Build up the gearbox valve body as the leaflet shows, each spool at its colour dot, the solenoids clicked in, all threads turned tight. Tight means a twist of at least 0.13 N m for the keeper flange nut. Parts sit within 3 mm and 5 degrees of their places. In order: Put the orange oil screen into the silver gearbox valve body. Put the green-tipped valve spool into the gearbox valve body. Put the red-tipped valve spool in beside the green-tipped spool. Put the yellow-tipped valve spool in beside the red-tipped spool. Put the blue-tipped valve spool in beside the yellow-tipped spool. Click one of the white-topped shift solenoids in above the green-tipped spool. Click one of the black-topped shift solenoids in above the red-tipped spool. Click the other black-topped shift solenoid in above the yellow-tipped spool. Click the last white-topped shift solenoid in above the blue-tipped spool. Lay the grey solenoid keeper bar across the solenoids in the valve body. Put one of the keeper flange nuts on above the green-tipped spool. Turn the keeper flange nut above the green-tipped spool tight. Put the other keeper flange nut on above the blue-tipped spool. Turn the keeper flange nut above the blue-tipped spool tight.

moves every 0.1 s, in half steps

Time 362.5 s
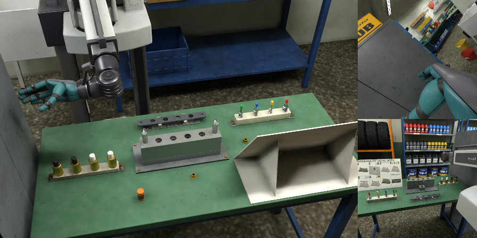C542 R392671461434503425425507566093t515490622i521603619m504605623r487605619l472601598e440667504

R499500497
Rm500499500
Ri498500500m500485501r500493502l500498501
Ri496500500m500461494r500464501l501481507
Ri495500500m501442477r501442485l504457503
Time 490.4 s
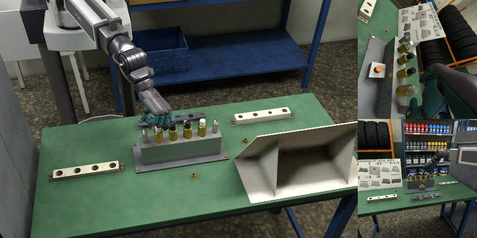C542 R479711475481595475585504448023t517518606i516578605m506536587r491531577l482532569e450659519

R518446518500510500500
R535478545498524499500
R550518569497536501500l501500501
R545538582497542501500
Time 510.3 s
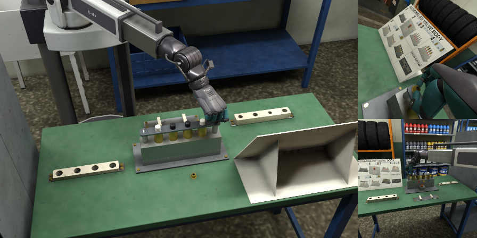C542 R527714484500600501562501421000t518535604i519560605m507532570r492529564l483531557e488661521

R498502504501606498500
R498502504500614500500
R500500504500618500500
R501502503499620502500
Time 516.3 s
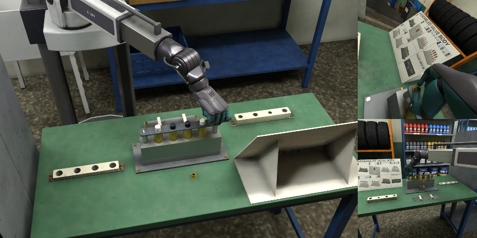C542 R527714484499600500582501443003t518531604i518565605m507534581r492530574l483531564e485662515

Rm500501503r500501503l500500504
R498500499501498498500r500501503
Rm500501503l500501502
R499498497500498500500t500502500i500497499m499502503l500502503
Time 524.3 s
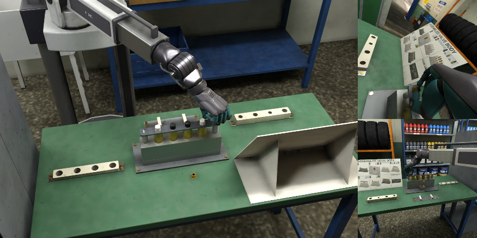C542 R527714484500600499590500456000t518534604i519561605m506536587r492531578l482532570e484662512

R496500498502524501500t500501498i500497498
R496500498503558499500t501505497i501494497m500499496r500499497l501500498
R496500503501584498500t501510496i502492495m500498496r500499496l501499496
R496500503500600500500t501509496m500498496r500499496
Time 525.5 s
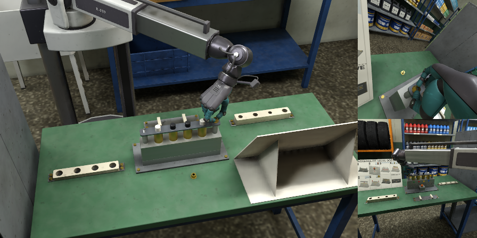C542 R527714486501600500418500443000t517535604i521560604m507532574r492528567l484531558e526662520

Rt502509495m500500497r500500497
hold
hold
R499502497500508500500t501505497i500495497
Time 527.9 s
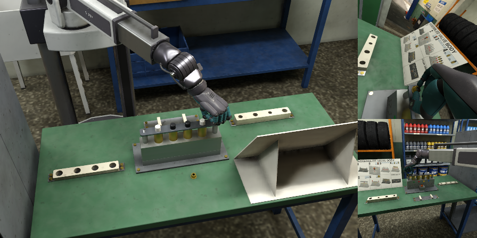C542 R527714484500600499590500456000t517534605i518561605m507536587r492532578l482532570e484662512

R498500499503524499500t501503497i501496498m500500498r500499498l501500499
R498500499503558499500t501507496i502493496m500498496r500499496l501499496
R496500503500584500500t501509495i502491495m500498496l502499496
R498498504500600500500m500498496r500499496l502499496
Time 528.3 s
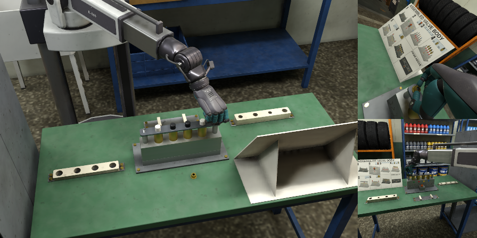C542 R527715484500600501560501420000t517534603i519560604m507534583r492531575l483531567e488662519

R499500502501608498500t501510496i501490495m500498496r500499496l502499496
R499500502498614499500m500498496r500499496l501499496
R501500503499618502500m500499496r500499496l501499496
R501500503499618502500t501509495m500499496r500499496l500499496
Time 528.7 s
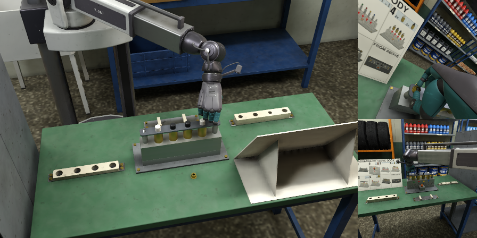C542 R526714485501600501478501402000t517535604i519560604m507532578r492529571l484530561e505662527

R502500501500620500500m500499496r500499496l500500497
R502502501500620500500m500499496r500499496
R500500500501594503500m500500496r500499496l500501498
R501500498501546503500
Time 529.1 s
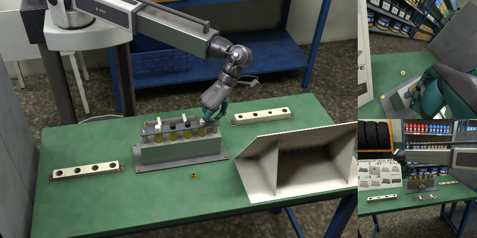C542 R527714485501600499418500443000t517535604i519560604m507532573r492528567l483530558e526662520

R499500497501512503500m500500497r500500497l500501499
R498500499
hold
R499500497502504501500t501505497i501495497
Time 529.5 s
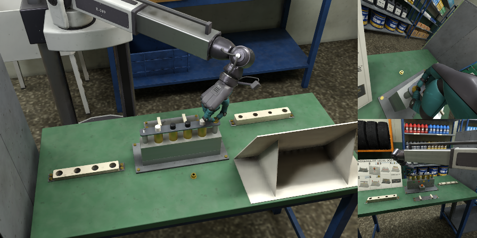C542 R527714486500600500417500444000t518535604i519560604m507532571r492528565l483531557e527662519

R501500498500512500500t499500500i500499500m500500501r500500501
R499500497500494500500t500499500i500501500
R497500496500454500500
R496500498500420500500t500498500i500501500
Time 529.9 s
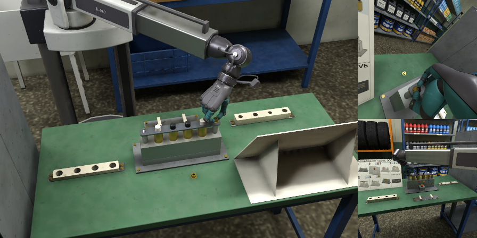C542 R527714485500600500429500429000t517534604i518562605m507531572r492528566l483531557e525662521

R496500498500396500500t500498500
R497500496499384502500t500496501i500502500
R497498496497380501500t500497500i500502500
R496498495498382499500t500499500
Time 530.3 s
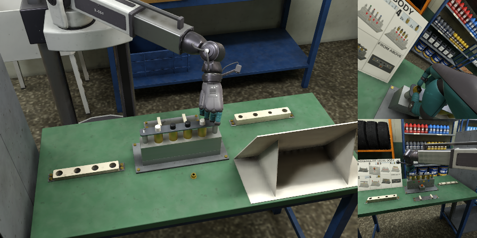C542 R527715485499600501507501400003t517530605i518564605m507531572r492528566l483531557e505662527

R497498494499386497500m500501505r500500503l500499504
R499498493499388497500m500502509r499501506l500500505
R499498493499392497500m500502509l499501509
R499498493499406497500i500499500m499503509l500501505
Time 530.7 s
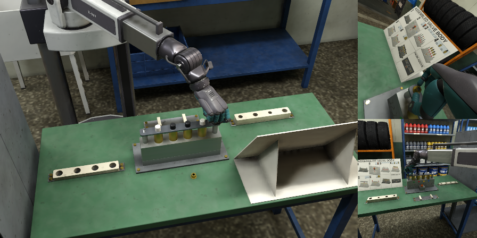C542 R527715484498600500578501437003t517531605i518565605m507533581r491529572l482531564e488662518

R498496495499446497500m499503506r500501503
Rr500501503l500501502
Rm500501502r500501503
Rt500501499r500501503l500500502
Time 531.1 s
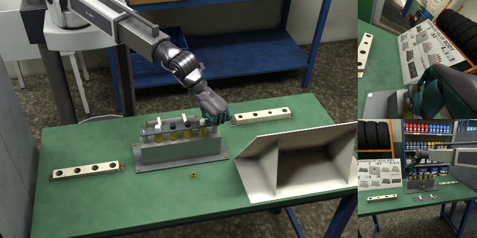C542 R527714484500600500587500450004t517531605i518564605m506536586r491530576l482532566e485662513

R499500497501498498500t500503499i500497499m500501501l500500505
R499500497501490498500t500505500i500495499r500501502
R497500496500486500500
R497500496500492500500t500499500i501495499
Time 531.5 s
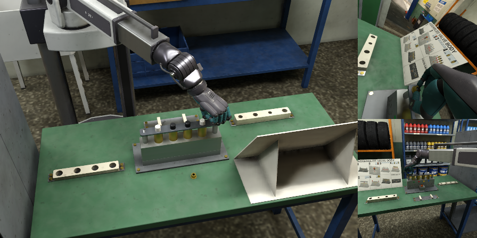C542 R527714484500600500590500456000t517534605i518561605m506536586r491531579l482532570e484662511

R499500497500508500500t500500498i500497498r500500499
R498500499501542498500t501505496i501494496m500499497r500499496l501500498
R495500502503572499500t501510495i502492495m500498496l501499496
R496498503501592498500m500498496r500499496l502499496
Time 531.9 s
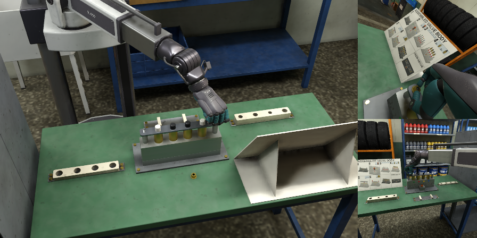C542 R527715484500600501567501426000t518534603i519560604m506535583r492531576l483531567e486662517

R498498504500604500500t501510496i502490495m500498496r500499496l502499496
R500498504500610500500m500498496r500499496l502500496
R501500503500616500500m500499496r500499496l501499496
R501500503499618502500m501499496r500499496l501499496
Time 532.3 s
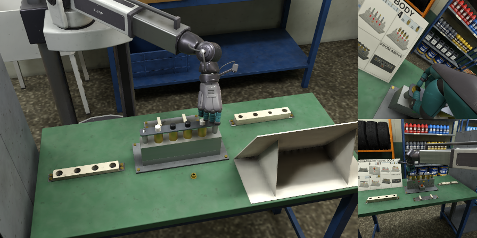C542 R526714485501600501489501401000t517535604i519560604m506533579r492530572l484530562e502662527

R502500501499620502500m501499496r500499496l500500497
R502502501499618502500m500499496r500499496
R502502501499612502500m500499496r500499496l500500498
R503500499501570503500m500499496r500499496l500500498
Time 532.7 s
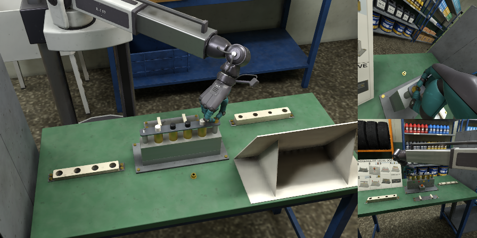C542 R527714486501600499420500440000t517535604i519560605m507532574r492528568l484530559e524662521

hold
R499500497502504501500t502509495m500500497r500500497l500501499
hold
R499502497500502500500t501507496i501492495
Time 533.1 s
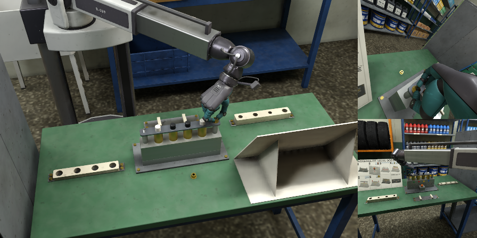C542 R527714486500600500417500444000t517535604i519560605m507532570r492528565l483531557e527662519

R499502497500508500500t500502499i500497499m500500501r500500501
Rt500499500i500501500l500499501
R499500497502476501500
R497500496502436501500t500499500i500501500
